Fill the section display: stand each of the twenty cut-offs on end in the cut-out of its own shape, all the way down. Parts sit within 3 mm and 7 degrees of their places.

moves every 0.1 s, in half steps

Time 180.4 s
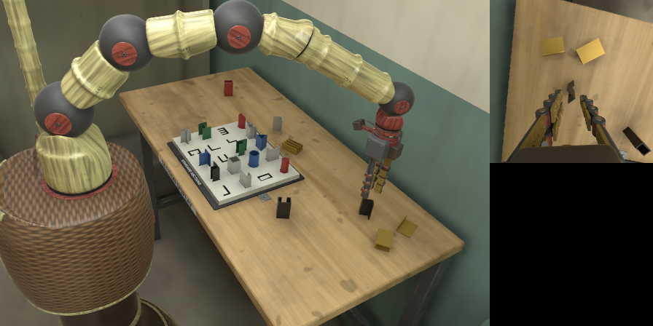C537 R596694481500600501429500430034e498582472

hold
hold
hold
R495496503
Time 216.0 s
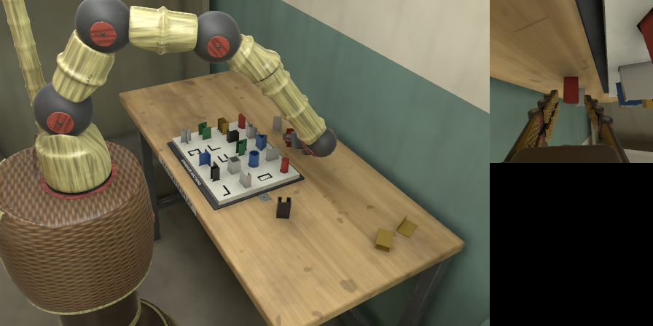C537 R552702552488551585402506482050e486590479

R501456486490454448500
R500464503489448443500
R498468512488444442500
R497472513489444443500
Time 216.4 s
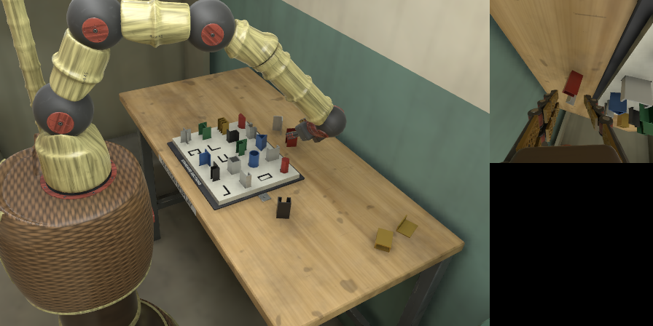C537 R552695551482563576422538450050e483584481

R497474513489442443500
R497480510490440446500
R498482512488438447500
R497486513487438452500
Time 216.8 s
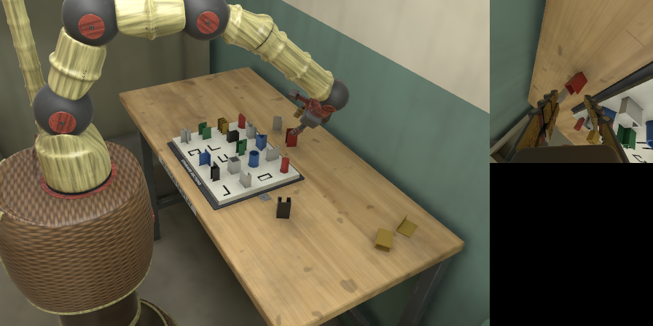C537 R552691554480575563467555423050e480580485

R496490512486436453500
R497490513488436454500
R498490512488434457500
R496492512487432459500
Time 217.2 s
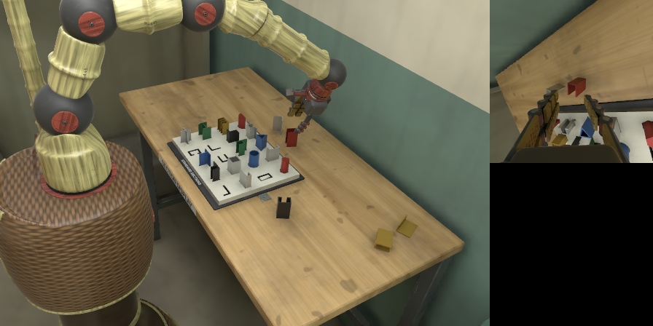C537 R552690557481586547521550416050e477578491

R496494512486430460500
R494496513486430463500
R496496512485430468500
R496496512484428469500
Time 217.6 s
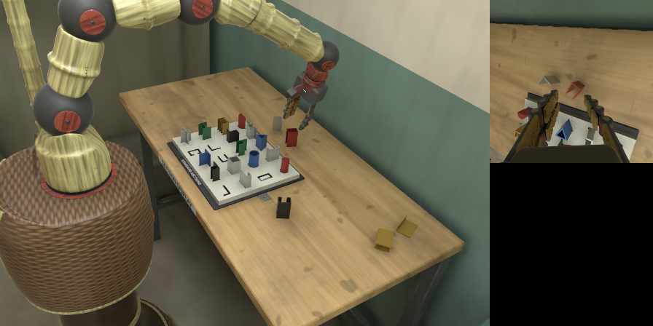C537 R551689560486594530570531435050e474577497

R496498512481426472500
R496498512482426475500
R496498512482428478500
R495498509482432481500
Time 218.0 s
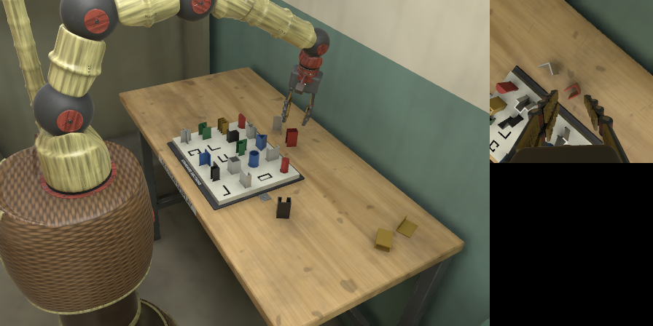C537 R550690563493599512597510477050e472577504

R494502508482438483500
R495510506486452489500
R498520503492470494500
R498522499497486498500
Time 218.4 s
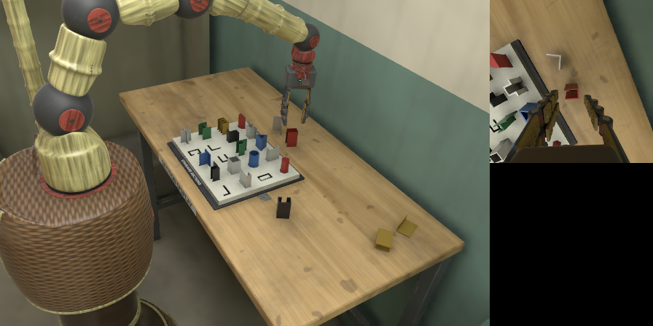C537 R550692565499600501599501511050e470579509

hold
hold
hold
R497496498
